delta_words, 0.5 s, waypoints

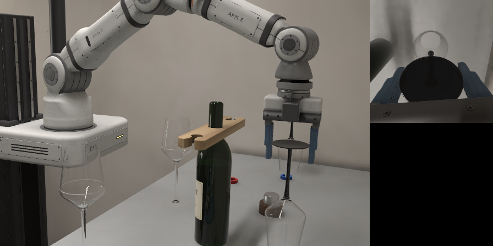R 221 228 837, 1 100 0, 94 -1 -35, 74. Base. Camera 1241, 0 19 98, 100 -2 0

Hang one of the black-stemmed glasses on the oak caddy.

R left 25 up 45 near 24 tipleft 1 close 10 B500500500
